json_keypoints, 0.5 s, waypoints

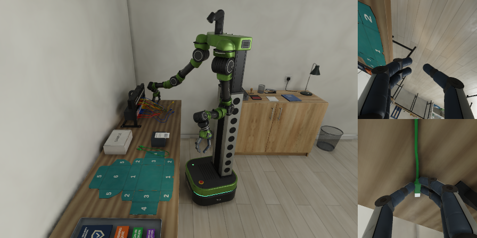R 448 -681 802, 6 -5 -100, 90 43 3, 8, tips 0 -13 145, 12 11 146, -12 12 147. L 281 426 881, 33 35 -88, -94 6 -33, 22, tips 0 20 146, 12 -19 147, -12 -19 147. Base. Camera 691 1462 1706, -21 -86 -46, -97 24 -1
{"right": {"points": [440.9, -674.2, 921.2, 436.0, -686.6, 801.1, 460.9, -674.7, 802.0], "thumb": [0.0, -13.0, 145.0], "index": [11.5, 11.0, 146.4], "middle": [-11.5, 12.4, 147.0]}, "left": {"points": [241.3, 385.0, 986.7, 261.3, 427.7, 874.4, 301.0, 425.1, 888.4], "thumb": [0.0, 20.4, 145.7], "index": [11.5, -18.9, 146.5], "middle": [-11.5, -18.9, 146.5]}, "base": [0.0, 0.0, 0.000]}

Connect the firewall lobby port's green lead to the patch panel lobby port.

{"right": {"points": [447.5, -652.7, 1086.5, 451.1, -662.2, 966.5, 464.9, -647.8, 967.4], "thumb": [0.0, -5.3, 142.1], "index": [11.5, 5.4, 144.0], "middle": [-11.5, 5.4, 144.3]}, "left": {"points": [241.2, 385.1, 986.9, 261.3, 427.6, 874.5, 300.7, 425.0, 888.4], "thumb": [0.0, 20.0, 145.8], "index": [11.5, -18.7, 146.8], "middle": [-11.5, -18.7, 146.8]}}
